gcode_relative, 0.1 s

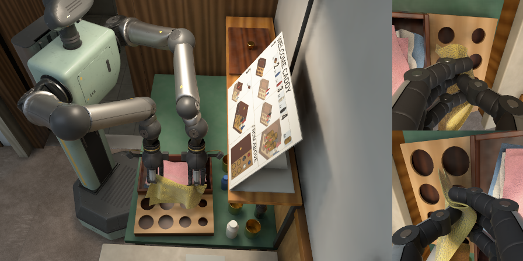R 477 -192 950, 14 -28 -95, -42 85 -31, 0, tips 0 -4 141, 23 0 143, 0 12 148, -23 1 143. L 626 -138 974, 14 -29 -95, 43 -84 32, 0, tips 0 8 142, 23 7 142, 0 -7 149, -23 7 143. Base. Camera 908 -696 2065, -28 55 -78, 89 45 0

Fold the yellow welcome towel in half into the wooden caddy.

T1 G91 G1 X1.8 Y2.2 Z-0.3 A0.3 B0.0 C0.0 S0.0
T2 G91 G1 X2.4 Y2.5 Z-1.1 A0.2 B0.3 C0.0 S0.0
